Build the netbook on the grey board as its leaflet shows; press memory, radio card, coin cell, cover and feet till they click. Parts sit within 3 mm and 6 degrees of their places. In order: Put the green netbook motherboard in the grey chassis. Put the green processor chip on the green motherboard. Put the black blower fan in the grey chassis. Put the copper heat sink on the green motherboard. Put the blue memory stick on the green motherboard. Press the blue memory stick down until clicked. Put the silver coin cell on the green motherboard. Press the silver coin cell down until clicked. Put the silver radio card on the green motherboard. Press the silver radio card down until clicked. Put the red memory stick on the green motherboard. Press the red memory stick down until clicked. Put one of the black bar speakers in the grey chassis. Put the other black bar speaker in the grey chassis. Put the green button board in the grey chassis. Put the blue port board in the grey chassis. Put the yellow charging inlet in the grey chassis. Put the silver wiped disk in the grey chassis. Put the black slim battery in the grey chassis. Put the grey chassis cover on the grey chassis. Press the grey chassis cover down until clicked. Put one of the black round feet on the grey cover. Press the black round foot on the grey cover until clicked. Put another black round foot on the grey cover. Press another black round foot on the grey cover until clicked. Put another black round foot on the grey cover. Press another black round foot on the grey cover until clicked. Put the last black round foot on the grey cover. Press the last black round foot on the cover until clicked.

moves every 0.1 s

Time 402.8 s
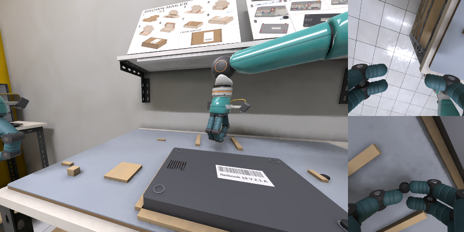C508 R539530345500600500429500430005t500487629i512511631m488508630e596461296 L406526307500600500600500500046t500532629i512469631m488469630e365454245 E500508

R490497488500511500500
R481497478500523500500e499494500
R472498467500534500500e495493502
R467499461499540500500e491495504
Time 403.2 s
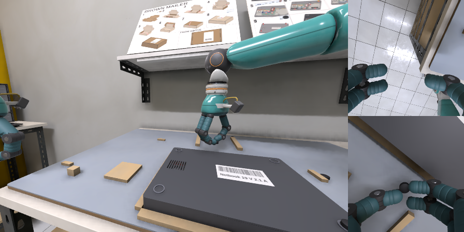C508 R529529334500600500408500461005t500487629i512511631m488508630e595459296 L406525307500600500600500500046t500532629i512469631m488469630e365454245 E500508

R465500458499543501500e489498505
R464500458500544501500e486498506
R464500458500545500500e480497508
R464500458499545500500i500497499m500499500e475498509
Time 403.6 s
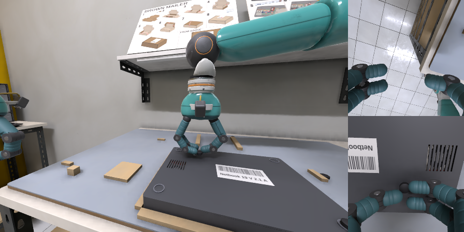C508 R514528315500600500403500525005t500487629i512511631m488508630e588457299 L406525307500600500600500500046t500532629i512469631m488469630e365453245 E500508

R465501458499545501500e474498508
R465500458500544501500t500502500
R466500460499542500500t500502499
R472502466499536500500
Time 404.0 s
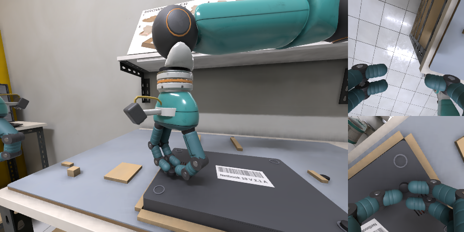C508 R499529298500600500435500576005t500487630i512511631m488507630e575457303 L406526307500600500600500500046t500532629i512469631m488469630e365454245 E500508

R482504478500524501500
R491505489500513501500
R497503497
R499501500
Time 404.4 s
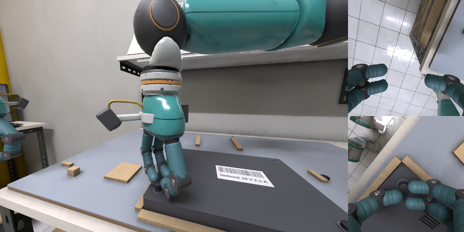C508 R496530293500600500449500586005t500487630i512511631m488507630e569459304 L406526307500600500600500500046t500532629i512469631m488469630e365454245 E500508

hold
hold
R501501499
R502503498499500499500
hold
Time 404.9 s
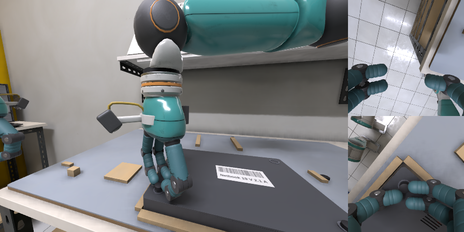C508 R496531293500600499449501586005t500487630i512511631m488507630e570459304 L406526307500600500600500500046t500532629i512469631m488469630e365454245 E500508

hold
hold
R500501500
R500502500i500498499
Rt500501500i500499500
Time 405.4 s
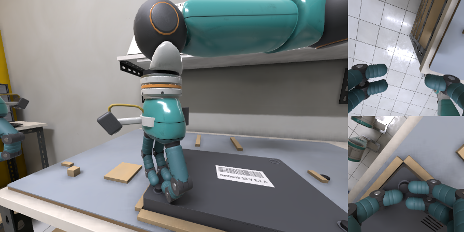C508 R496531293500600499449501586005t500487629i512511631m488507630e569459304 L406526307500600500600500500046t500532629i512469631m488469630e365454245 E500508

Rt500499500i500501500m500501500
Rt500497500i500502500m500503500
Rt500496500i500504500m500504500
Rt500495500i500505500m500505500
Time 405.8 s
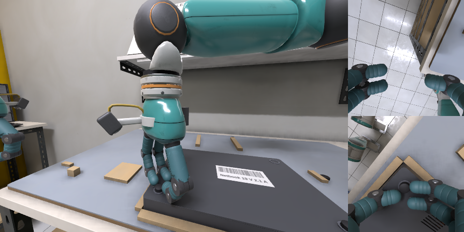C508 R496531293500600499449501586010t500484629i512514631m488509630e569459304 L406526307500600500600500500046t500532629i512469631m488469630e365454245 E500508

Rt500495500i500505500m500508500
Rt500498500i500503500
Ri500501500m500505501
hold
R500499500
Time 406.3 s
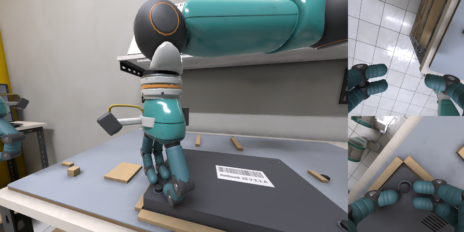C508 R496532293500600499449501586018t500481629i512517631m488517630e569459304 L406526307500600500600500500046t500532629i512469631m488469630e365454245 E500508

R499492501501500501500
R496486502502500502500
R491486506505500503500
R487491509507500503500e492489500
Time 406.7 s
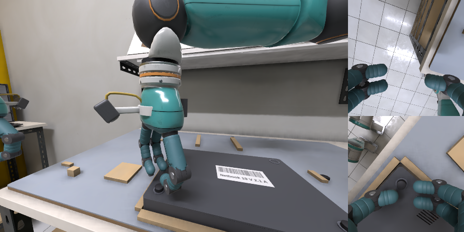C508 R494527294498600503449497586018t500481629i512517631m488517631e569457304 L406526307500600500600500500046t500532629i512469631m488469630e365454245 E500508

R491495506e494492500
R497498502502500501500
hold
hold
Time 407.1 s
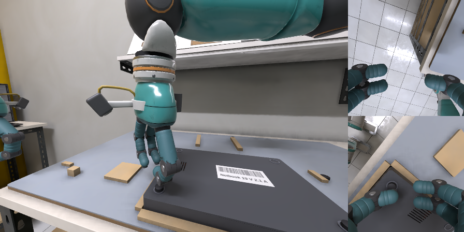C508 R492526296496600507449492586018t500481629i512517631m488517631e568455304 L406526307500600500600500500046t500532629i512469631m488469630e365454245 E500508

hold
hold
R499507500
R499513500
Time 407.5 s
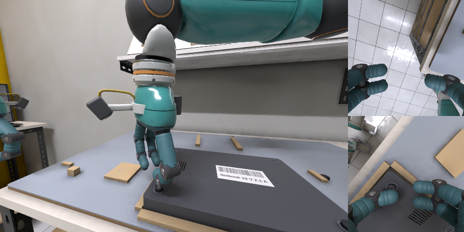C508 R492528296496600507449492586018t500481629i512517631m488517631e568455304 L406526307500600500600500500046t500532629i512469631m488469630e365454245 E500508

R500515500499500500500
R500514501
R500514500t500500501
R500516500
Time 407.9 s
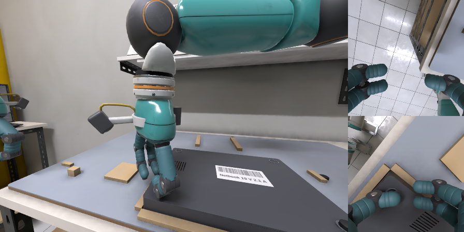C508 R492531296496600506449493586015t500485624i512517631m488517631e567459304 L406526307500600501600500500046t500532629i512469631m488469630e364454245 E500508

R500515501t500497506
R500511502t500495508
R499503503t500494510
R499495503t500493511
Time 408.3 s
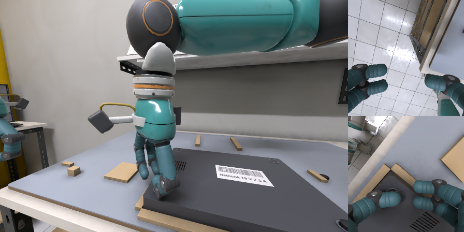C508 R492531296496600506449493586016t500484627i512517631m488517631e567459304 L406526307500600500600500500046t500532629i512469631m488469630e365454245 E500508

R500487501t500493510
R501484500t500494507
R500487500t500499501
Rt500502496
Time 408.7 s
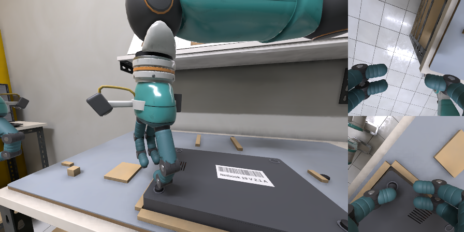C508 R492526296496600506449493586021t500479634i512517631m488517631e568456304 L406526307500600500600500500046t500532629i512469631m488469630e365454245 E500508

Rt500503495
hold
R501500500t500497498i500504500m500504500
R507500501500503500500t500488501i500512500m500513500
R516500502500508500500t500483505i500520508m500520508
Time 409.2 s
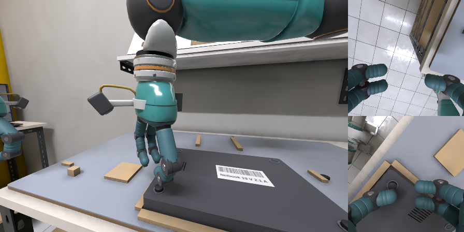C508 R493525296496600506451492587026t500477630i512521631m488521631e569455304 L406526307500600500600500500046t500532629i512469631m488469630e365454245 E500508

R532500503499516501500t500482512i500519514m500519514e530495494
R546500505498523501500t500484514
R555499506497527501500i500509508m500509508
R560499506497529501500
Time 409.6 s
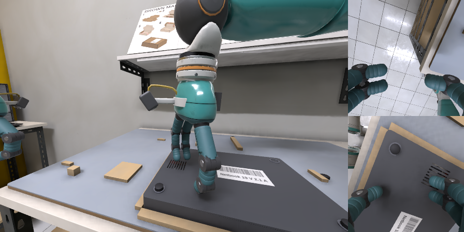C508 R510525298496600505479494598067t500456644i512541645m488541645e587454299 L406525307500600500600500500046t500532629i512469631m488469630e365453245 E500508

R562500506498531501500
R563500506498532500500e555495466
R562499507497531500500e549493462
R561499507497531500500e547492458
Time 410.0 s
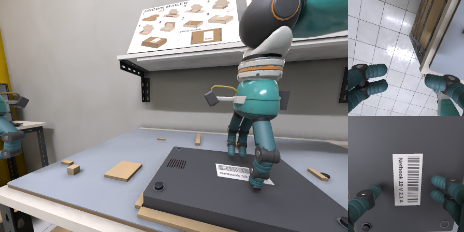C508 R537524301497600503525498597071t500455646i512544646m488544646e611452285 L406525307500600500600500500046t500532629i512469631m488469630e365453245 E500508

R562499507498531500500e543492454
R563500506498531499500e535494455
R563499506498531499500e529492455
R561501506498530499500
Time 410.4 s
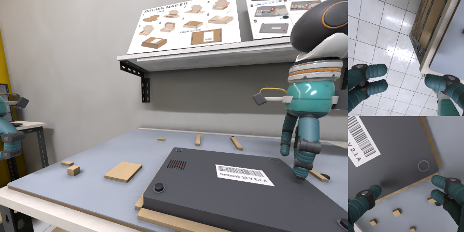C508 R564524304498600501566501575071t500455646i512544646m488544646e627449265 L406525307500600500600500500046t500532629i512469631m488469630e365453245 E500508

R553508506499527499500
R542516505499521499500
R524519503499512499500
R508517501
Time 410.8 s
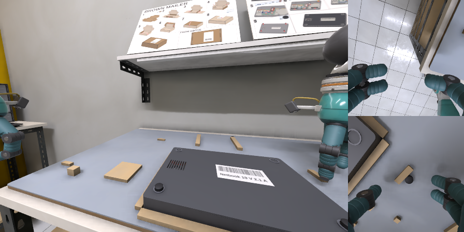C508 R582530306499600499586501551071t500455646i512544646m488544646e633449255 L406525307500600500600500500046t500532629i512469631m488469630e365453245 E500508

R500510500
hold
R500501500
hold
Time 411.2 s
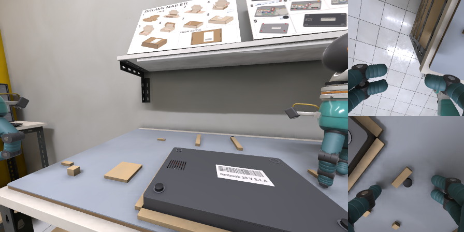C508 R582532306500600499586501551071t500455646i512544646m488544646e632450255 L406525307500600500600500500046t500532629i512469631m488469630e365453245 E500508

R500500501
R504498504501500498500
R508497509502500497500
R514497514503500495500
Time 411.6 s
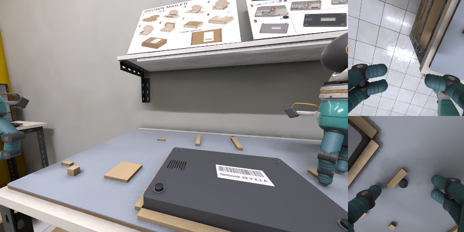C508 R584532308502600501586498551071t500455646i512544646m488544646e632450256 L406525307500600500600500500046t500532629i512469631m488469630e365453245 E500508

R518496518504500494500
R520496520504500493500
R519497520504500493500
R515500517504501495500t500512500
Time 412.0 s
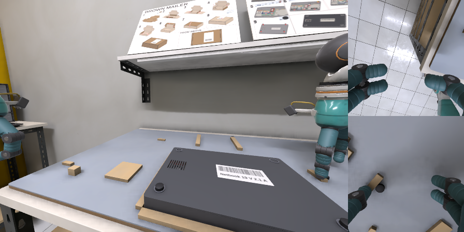C508 R591531314511599504585489552089t500438644i512544646m488544646e632450257 L406525307500600501600500500046t500532629i512469631m488469630e365454245 E500508

R510504514t500521501
Rt500529502
Rt500535502
R505503508t500540502
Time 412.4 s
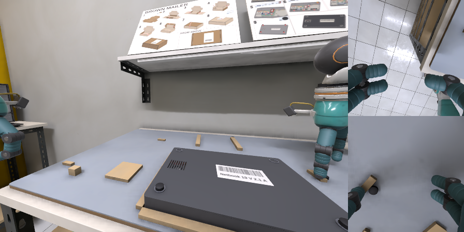C508 R592531315511599504584489553094t500432642i512544646m488544646e632451258 L406525307500600501600500500046t500532629i512469631m488469630e365454245 E500508

R505503506t500544501
R505503503t500547499
R506503502t500549497
R507504500t500548495
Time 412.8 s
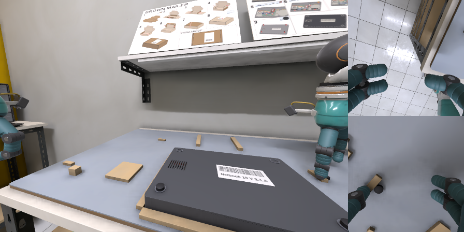C508 R590531314509599505585490552086t500440644i512544646m488544646e632450257 L406526307500600501600500500046t500532629i512469631m488469630e365454245 E500508

R508504498t500546495
R510504497
R511504496
hold
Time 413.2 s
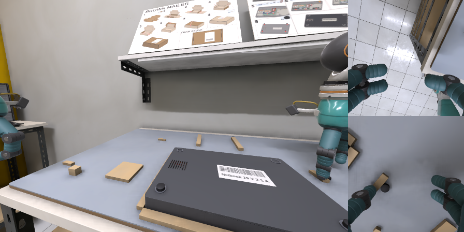C508 R589531312509599506586489550078t500449645i512544646m488544646e633450255 L406526307500600500600500500046t500532629i512469631m488469630e365454245 E500508

R513504498t500520499i500496494m500496494
R511502497500501496500t500507500i500488484m500488484
R507500494499504498500t500504500i500488485m500488485
R494501485498510503500t500504500i500490490m500490490
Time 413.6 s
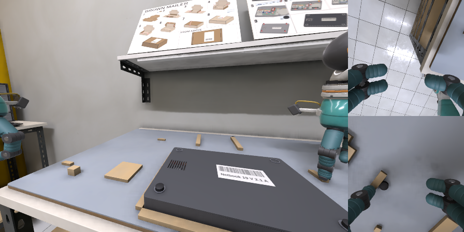C508 R589531310510599505588489546068t500447645i512532634m488533634e633450254 L406525307500600500600500500046t500532629i512469631m488469630e365453245 E500508

R482504477496515508500i500490497m500490497
R478505478496514508500i500489499m500489499
R484504485497511505500t500507500i500499499m500498499
R492502493t500501501i500498500m500498500
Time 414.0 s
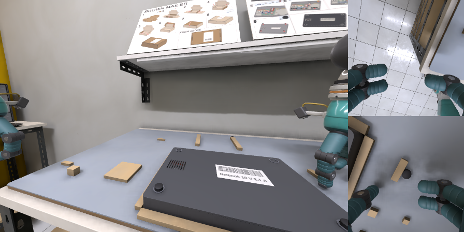C508 R582532302501600500596499528052t500453645i512523630m488523630e633450253 L406525307500600500600500500046t500532629i512469631m488469630e365453245 E500508

Rt500503499i500496500m500496500
R500500499500500501500t500495500i500495500
Rt500493500
Rt500492501
